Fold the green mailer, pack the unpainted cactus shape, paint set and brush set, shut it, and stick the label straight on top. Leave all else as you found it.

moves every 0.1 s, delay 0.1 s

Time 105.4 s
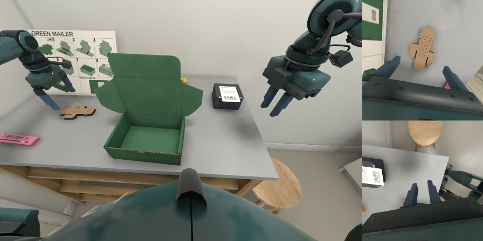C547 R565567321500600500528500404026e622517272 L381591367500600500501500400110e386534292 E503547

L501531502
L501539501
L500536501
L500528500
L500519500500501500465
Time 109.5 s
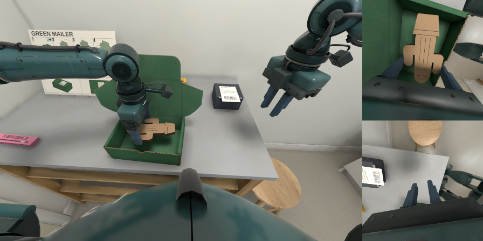C547 R565568321500600500528500404026e622517272 L474587321499600500488500401089e401526303 E503547

L500500500
L501503500
L499518501
L497534503
L498542504
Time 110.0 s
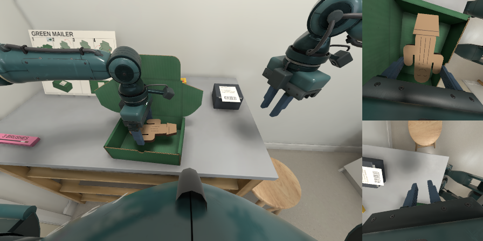C546 R565567321500600500528500404026e622517272 L474590321500600500488500401089e401528304 E503547

L500541504
L501531503e505512504
L500519502
L500507501
L500502500500500500511
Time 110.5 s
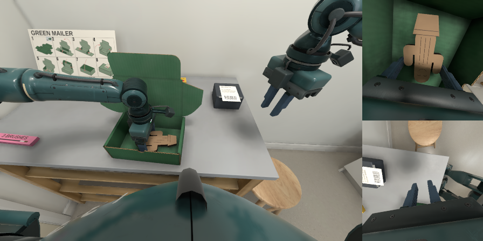C547 R565567321500600500528500404026e622517272 L474607323500600500488500401089e402535306 E503547

hold
hold
hold
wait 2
L503500500500500500506
L507500501
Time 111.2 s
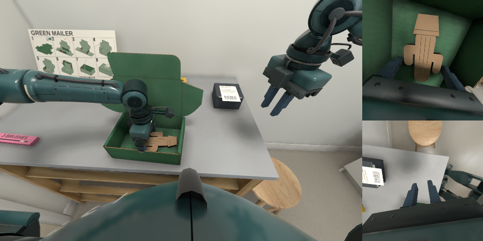C547 R565567321500600500528500404026e622517272 L474608323500600500488500401100e402536306 E503547

L511500500
L511500499500500500469
L507500499
L503500500
hold
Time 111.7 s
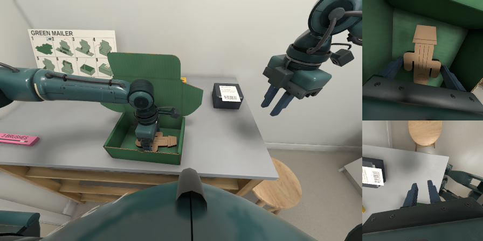C547 R565567321500600500528500404026e622517272 L478608323500600500488500401093e406536308 E503547

hold
hold
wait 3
L499499500
L498498500
L492498501
